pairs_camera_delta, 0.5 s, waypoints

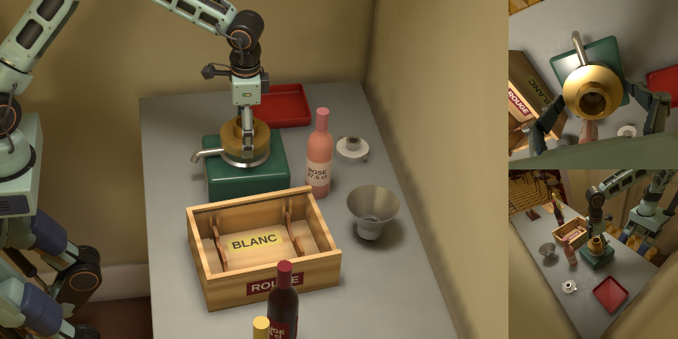R -21 -77 1926, -1 74 67, -8 -67 74, 127. Base. Camera 1373, 1 -74 -67

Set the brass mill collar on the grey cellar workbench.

position x=+0 y=+0 z=+0 grip=-49
